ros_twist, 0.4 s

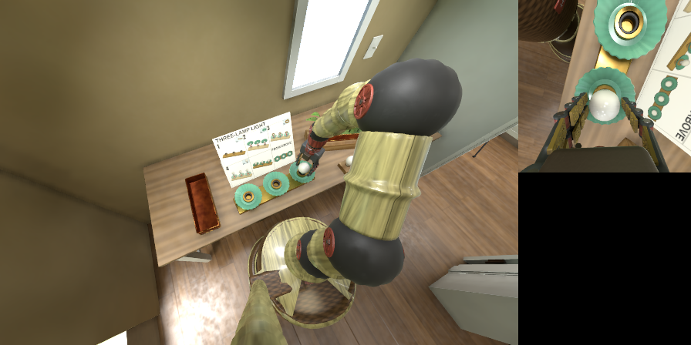R 427 -147 129, 1 -1 -100, 83 55 0, 66. Base. Camera 39 176 901, 46 -10 -88, -21 -98 0

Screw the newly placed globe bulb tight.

twist: {linear: {x: 0.000, y: 0.000, z: -0.001}, angular: {x: 0.00, y: -0.01, z: 0.75}}
gripper: {position: 0.066}
cmd_vel: {linear: {x: 0.000, y: 0.000}, angular: {z: 0.000}}
